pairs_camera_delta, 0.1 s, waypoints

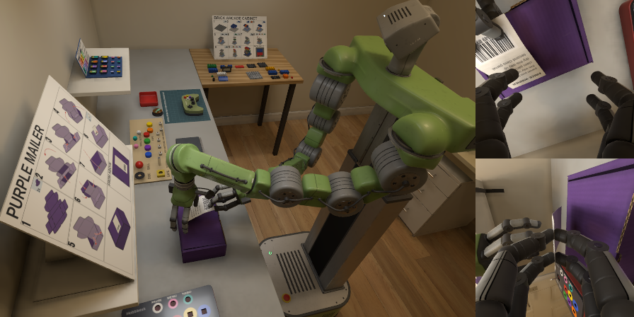R -94 154 1054, -94 34 0, 23 65 73, 0, tips 19 -6 145, 18 4 146, -18 5 146, -18 -6 146. L -173 187 985, -10 75 65, -18 63 -75, 95, tips 18 55 147, 18 -55 147, -18 -55 147, -18 55 147. Base. Camera 1767, 11 -73 -68

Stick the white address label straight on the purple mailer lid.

R: position x=-2 y=+15 z=+14 rotation rx=+0.1 ry=+0.0 rz=-0.1 thumb thumb_x=+0 thumb_y=+19 thumb_z=-11 index index_x=+0 index_y=-29 index_z=-19 middle middle_x=+0 middle_y=-28 middle_z=-18 ring ring_x=+0 ring_y=+30 ring_z=-20 | L: position x=-1 y=+9 z=+8 rotation rx=+0.2 ry=-0.2 rz=+0.3 grip=-1 thumb thumb_x=+0 thumb_y=+0 thumb_z=+0 index index_x=+0 index_y=+0 index_z=+0 middle middle_x=+0 middle_y=+0 middle_z=+0 ring ring_x=+0 ring_y=+0 ring_z=+0 | base forward=+0 left=+0 turn_left=+0.0
